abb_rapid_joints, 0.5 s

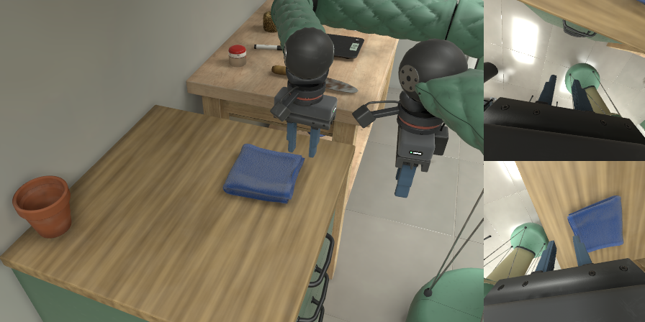R joints 94 50 -81 117 97 -99 25, 678 -196 175, 0 0 -100, 67 -74 0, 33. L joints 102 33 -84 120 -76 95 -132, 600 9 220, 0 0 -100, -64 -77 0, 31. Torso joints 606. Camera 1046 425 733, -27 -72 -64, -92 38 -4
T_ROB_R: MoveAbsJ [93.6,50.1,-81.1,116.9,96.7,-99.3,25.5], vmax, fine, tool0;
T_ROB_R: g_MoveTo 33.2;
T_ROB_L: MoveAbsJ [101.6,33.0,-84.0,119.6,-76.0,95.4,-132.0], vmax, fine, tool0;
T_ROB_L: g_MoveTo 31.3;
Set_torso [605.6];

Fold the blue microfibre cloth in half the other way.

Stop;
